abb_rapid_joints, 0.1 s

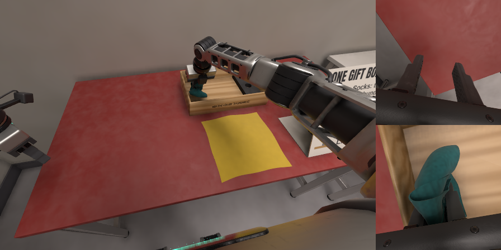R joints 70 16 -73 44 60 -67 28, 659 -175 75, 33 0 -94, 1 -100 0, 19. L joints 86 74 -97 111 85 -81 -2, 389 344 136, 0 0 -100, -64 -77 0, 44. Torso joints 469. Base. Head -12 52. Camera 114 -16 515, 60 -13 -79, -21 -98 0
T_ROB_R: MoveAbsJ [70.4,15.9,-73.4,43.8,60.3,-66.7,27.8], vmax, fine, tool0;
T_ROB_R: g_MoveTo 18.9;
T_ROB_L: MoveAbsJ [86.0,73.6,-96.7,111.0,85.0,-80.8,-2.0], vmax, fine, tool0;
T_ROB_L: g_MoveTo 44.5;
Set_torso [469.2];
Set_base [0.0,0.0,0.0];
Set_head [-12.0,52.1];

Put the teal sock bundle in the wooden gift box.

T_ROB_R: MoveAbsJ [68.1,13.3,-73.4,38.7,59.2,-62.8,26.7], vmax, fine, tool0;
T_ROB_R: g_MoveTo 10.8;
